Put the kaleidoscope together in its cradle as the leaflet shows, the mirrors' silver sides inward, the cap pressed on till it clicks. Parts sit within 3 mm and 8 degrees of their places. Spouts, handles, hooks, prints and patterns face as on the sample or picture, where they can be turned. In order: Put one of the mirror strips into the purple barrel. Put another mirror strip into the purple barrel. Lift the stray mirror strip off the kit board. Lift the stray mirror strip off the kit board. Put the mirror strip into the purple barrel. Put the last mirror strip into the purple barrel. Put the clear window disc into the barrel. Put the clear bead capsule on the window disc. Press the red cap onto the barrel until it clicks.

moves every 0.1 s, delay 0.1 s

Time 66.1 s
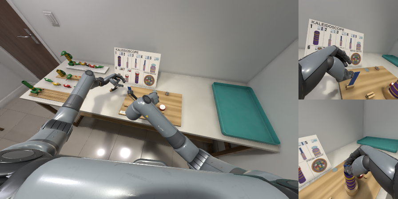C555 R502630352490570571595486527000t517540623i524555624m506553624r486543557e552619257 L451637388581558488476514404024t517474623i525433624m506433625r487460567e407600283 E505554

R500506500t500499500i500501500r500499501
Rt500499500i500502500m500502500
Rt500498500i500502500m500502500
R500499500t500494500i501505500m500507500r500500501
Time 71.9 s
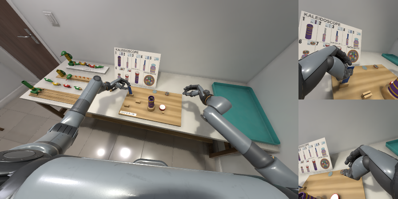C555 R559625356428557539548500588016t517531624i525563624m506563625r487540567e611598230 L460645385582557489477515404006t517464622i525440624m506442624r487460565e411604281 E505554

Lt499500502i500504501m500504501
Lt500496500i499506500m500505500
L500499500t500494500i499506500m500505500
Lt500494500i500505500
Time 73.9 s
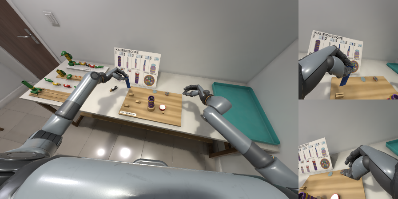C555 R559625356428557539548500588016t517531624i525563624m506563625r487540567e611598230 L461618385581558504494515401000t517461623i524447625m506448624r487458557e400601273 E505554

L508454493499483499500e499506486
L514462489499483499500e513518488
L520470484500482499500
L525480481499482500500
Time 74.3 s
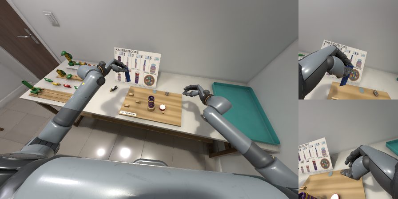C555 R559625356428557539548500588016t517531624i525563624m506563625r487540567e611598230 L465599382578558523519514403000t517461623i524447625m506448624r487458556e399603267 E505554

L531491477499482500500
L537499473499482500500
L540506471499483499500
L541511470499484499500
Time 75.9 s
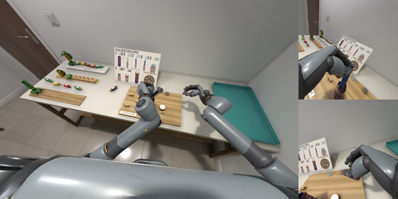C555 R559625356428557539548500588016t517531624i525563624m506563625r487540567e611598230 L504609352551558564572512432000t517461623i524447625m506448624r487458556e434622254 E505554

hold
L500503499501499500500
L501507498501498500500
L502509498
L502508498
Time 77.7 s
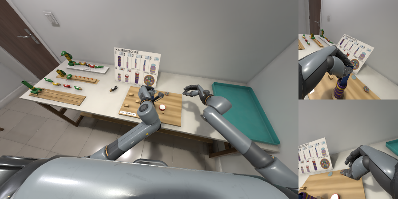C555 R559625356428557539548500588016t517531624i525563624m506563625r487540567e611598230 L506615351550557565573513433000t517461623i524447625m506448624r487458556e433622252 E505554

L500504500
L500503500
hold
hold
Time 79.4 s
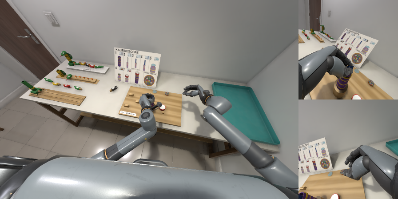C555 R559625356428557539548500588016t517531624i525563624m506563625r487540567e611598230 L506633351551556565573512433001t517463624i524445625m506446625r487458556e430622249 E505554

L500496500t500507500i501492500m500491500r500501505e498500503
L500491500t500504500m500493500r500502506e498500504
L500486500t500502500i500497500r500501506
L500482500r500500505
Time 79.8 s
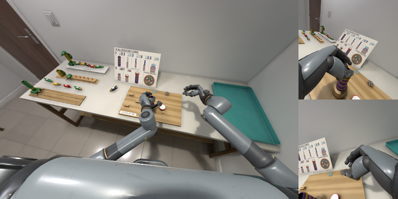C555 R559625356428557539548500588016t517531624i525563624m506563625r487540567e611598230 L506630351550556565573512433015t517469624i525437625m506438624r487460562e430622249 E505554

L500484500
L500490499r500500502
L500495500
hold
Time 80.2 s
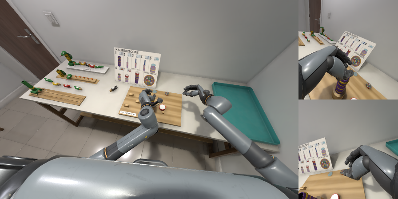C555 R559625356428557539548500588016t517531624i525563624m506563625r487540567e611598230 L506624351551556565573512433016t517469624i525436625m506437624r487460566e431622250 E505554

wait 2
Rt500498500i500502501
Rt500489502i501512503m500493494
Rt500474502i503526502m500482477
Rt500465500i503534499m500483463
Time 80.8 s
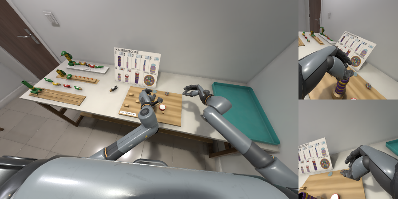C555 R559625356428557539548500588024t517525625i526571627m506558620r487540567e611598230 L506624351551556565573512433016t517469624i525436625m506437624r487460566e431622250 E505554

Rt501469497i503529497m500489464
Rt501480496m500499476
Rt500491497m500500488
hold
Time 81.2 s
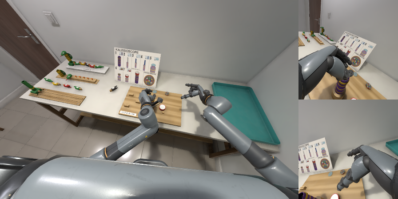C555 R559625356428557539548500588068t517490623i529604624m506544579r487540567e611598230 L506624351551556565573512433016t517469624i525436625m506437624r487460566e431622250 E505554

Rm500500498
Rt500499500m500500499
R499501501t500511502i500496501 L499500500
R497502503499499499500t500516501i499490501 L496499502500502500500
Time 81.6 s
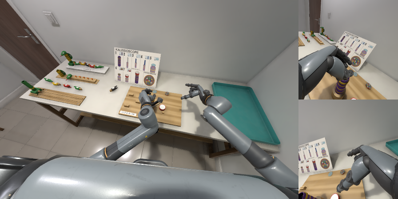C555 R559625356428557539548500588070t517487622i529603624m506544575r487540567e611598230 L506624351551556565573512433016t517469624i525436625m506437624r487460566e431622250 E505554

R494504506499497497500t500516497i499490500 L490499505499504499500
R489507510498495495500t500512492i499492499 L483499509499506499500
R484509515496493493500t500512485i499492493e506490529 L476498514498509499500e471491503
R480513519496491491500t500507490i499489487e505487538 L468497518498512498500e461486506
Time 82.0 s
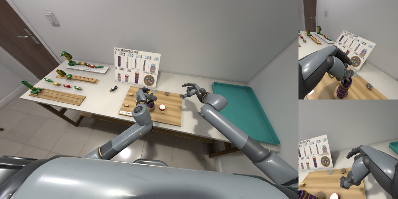C555 R555627359429562534543500590042t517508618i528590625m506544575r487540567e611597235 L500624354556557561568510428016t517469624i525436625m506437624r487460566e426621250 E505554

R477515522496489490500t500503494i499489485e500489543 L463496521498514498500e454480508
R475516523496488488500t500501500i500499499 L460496522497515498500e451474511
R474516524496488488500t500506497i500499502m500500497r500500498 L460494523497515498500e450466514
R474517524497488488500t500499500i500501499m500500499r500500501 L462495522496515498500
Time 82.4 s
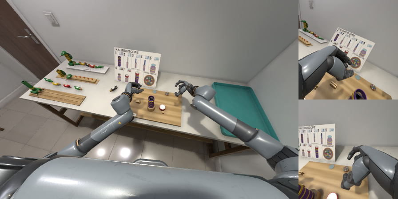C555 R545635368436575518527500596032t517514610i527580615m506544575r487540567e611592253 L485622363569557545551505414016t517469624i525436625m506437624r487460566e407612254 E505554

R474517524498488487500t500501500i500496496r500500499 L465495520497513499500
R474517523498488487500t500499499i500500496m500500502r500500501 L471496517498510499500
R474516523498488487500t500501499i500501500m500500501 L477497513498507499500
R474516523499489488500t500503499i500499500m500500498r500500499 L485498508
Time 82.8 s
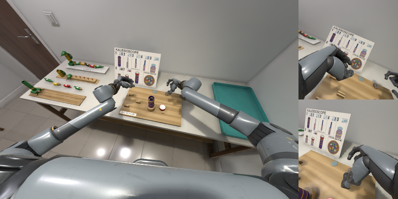C555 R535644379450586504508500600029t517516608i527578611m506544575r487540566e603589273 L471621371577557529535501406016t517469624i525436625m506437624r487460566e390596261 E505554

R473517523500489488500t500499500i500499498m500500501r500500501 L492499504499501500500
R473518522501488487500m500500501 L497499501
R473517522502488487500r500500501
R474516522502489488500
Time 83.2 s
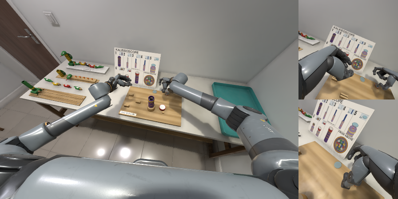C555 R523652389467594496490501599029t517515608i527577609m506544575r487540567e588586289 L468620372577557527533500406016t517469624i525436625m506437624r487460566e386590263 E505554

R476517519502490490500
R482520514502493492500
R489520509502495494500
R495515504
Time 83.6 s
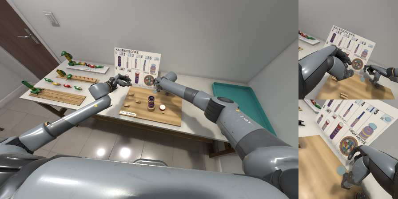C555 R514661396482598494476501597029t517515608i527578609m506544575r487540567e569584298 L468621372577557527533499406016t517469624i525436625m506437624r487460566e386590263 E505554

R499509501
R501504499
hold
hold
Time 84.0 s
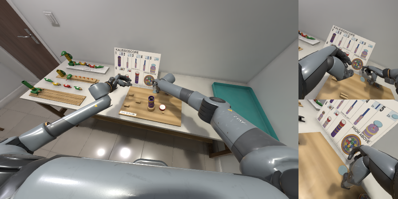C555 R514664397483598495475501597029t517515608i527578609m506544575r487540567e562585299 L468620372577557527533500406016t517469624i525436625m506437624r487460566e386590263 E505554

hold
R499504500
R499509499
R499515499
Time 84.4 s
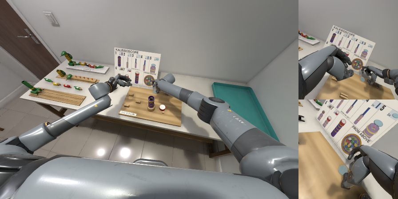C555 R514665397483598495475501597029t517515608i527578609m506544575r487540567e562585299 L468620372577557527533500406016t517469624i525436625m506437624r487460566e386590263 E505554

R499519499
R498516499499500500500
R498511499t500502500i500498500
R499505500t500504500i500496500
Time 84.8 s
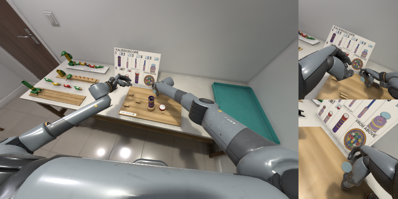C555 R513672396483598494475502597029t517515608i527577609m506544575r487540567e553586298 L468621372577557527533500406016t517469624i525436625m506437624r487460566e386590263 E505554

R500503500t500505500i500495500e498499500
R501501500t500505500i500495500e504500500
Ri500495500e502500499
Ri500495500
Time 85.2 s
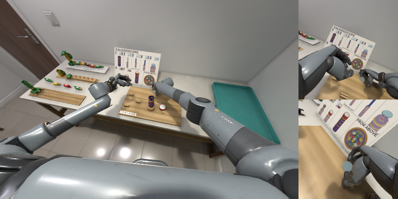C555 R513673396483598494475502597021t517520608i526572609m506544575r487540567e549586299 L468620372577557527533500406016t517469624i525436625m506437624r487460566e386590263 E505554

Rt500502500i500495500
Rt500503500i500495500
Rt500501500i500499500
Rt500501499i500497498m500500499r500500499
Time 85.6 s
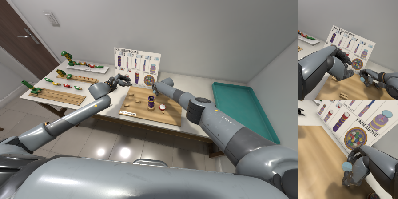C555 R513673396483598494475502597018t517521608i526567610m506544575r487540567e550586299 L468620372577557527533500406016t517469624i525436625m506437624r487460566e386590263 E505554

Rt501503499i500496498m500500497r500500497
hold
Rm500500497r500500497
Rt500502499m500500497r500500497
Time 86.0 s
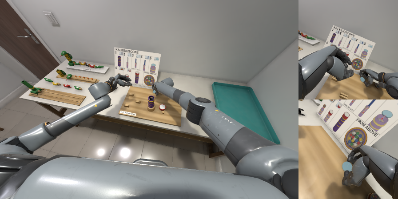C555 R513673396483598494475502597017t517522608i526568609m506544572r487540564e549586299 L468620372577557527533500406016t517469624i525436625m506437624r487460566e386590263 E505554

hold
Rm500500497r500500497
R500498500
R500494500m500500497r500501497
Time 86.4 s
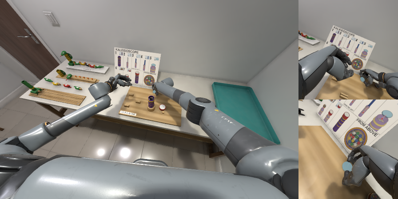C555 R513673396483598494475502597017t517522608i526568609m506544569r487540561e550586299 L468620372577557527533500406016t517469624i525436625m506437624r487460566e386590263 E505554

R501490500
R500486498m500500497
R499481492500499501500
R497477485500498500500
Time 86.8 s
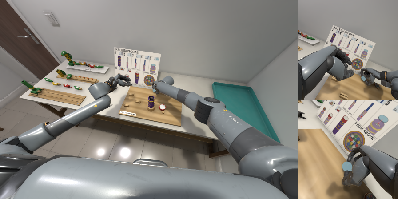C555 R513668395483598494475502597017t517522608i526568609m506544566r487541559e558586299 L468620372577557527533500406016t517469624i525436625m506437624r487460566e386590263 E505554

R495471476500497500500
R493466468500496500500
R492464463499496500500
R492464462499496500500
